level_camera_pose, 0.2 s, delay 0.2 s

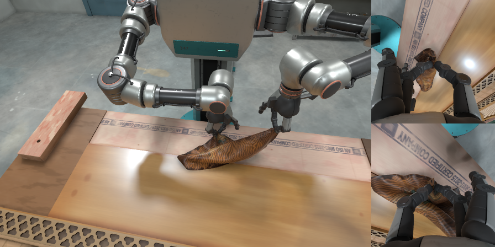R 83 705 555, 0 100 0, 86 0 51, 1, tips 0 -9 145, 23 78 145, 0 10 147, -23 78 145. L 262 593 481, 0 100 0, 15 0 -99, 1, tips 0 11 144, 23 -85 143, 0 -7 146, -23 -77 145. Base. Camera 1456, -4 76 65, 100 6 0
R521676389500600500586500551001t500500500i500500500m500500500r500500500 L565648370500600500515500401001t500500500i500500500m500500500r500500500 B500500500

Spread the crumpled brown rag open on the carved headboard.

R508655392500600500569500573000t500516492m500474486 L561638375500600500503500400000t500485493i500496497m500522489r500499500
